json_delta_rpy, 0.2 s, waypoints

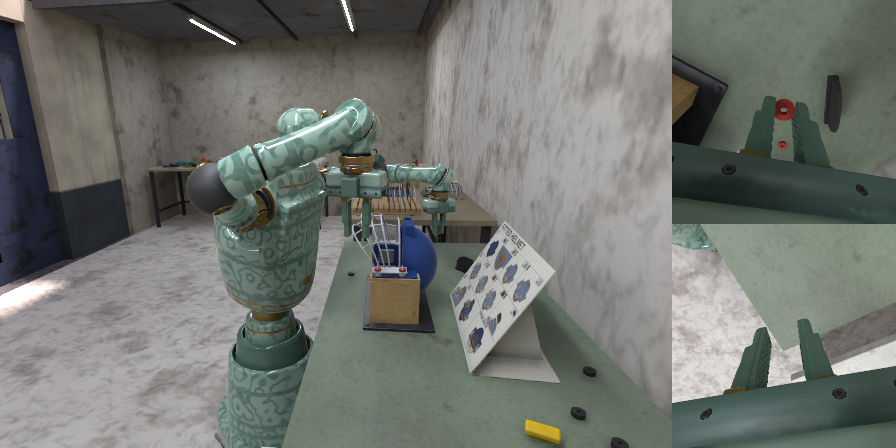R 454 -360 1116, 0 0 -100, 100 0 0, 27. L 533 375 926, 1 -1 -100, 83 56 1, 18. Base. Camera 689 -1061 1327, -36 90 -26, 93 37 -2

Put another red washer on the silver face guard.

{"right": {"position": {"x": 0.0, "y": -0.1, "z": -0.1}}, "left": {"position": {"x": -28.7, "y": -42.2, "z": 28.7}, "rotation": {"roll": 0.0, "pitch": 0.4, "yaw": -3.0}, "grip": 0.00}, "base": {"forward": 0.0, "left": -0.1, "turn_left": 0.0}}
